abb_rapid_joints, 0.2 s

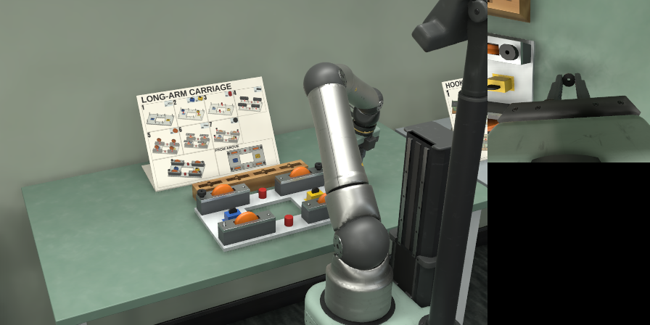R joints 98 44 -41 89 45 54 101, -282 -521 77, 1 -21 -98, -97 -25 4, 24. Torso joints 466. Base. Camera 704 950 959, -35 -82 -45, -92 40 -3
MoveAbsJ [97.8,43.9,-40.6,88.5,45.0,54.1,101.1], vmax, fine, tool0;
g_MoveTo 23.6;
Set_torso [466.0];
Set_base [0.0,0.0,0.0];

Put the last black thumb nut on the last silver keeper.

MoveAbsJ [93.0,39.0,-40.1,95.0,41.8,53.5,96.0], vmax, fine, tool0;
g_MoveTo 13.6;
Set_base [0.1,0.0,0.0];
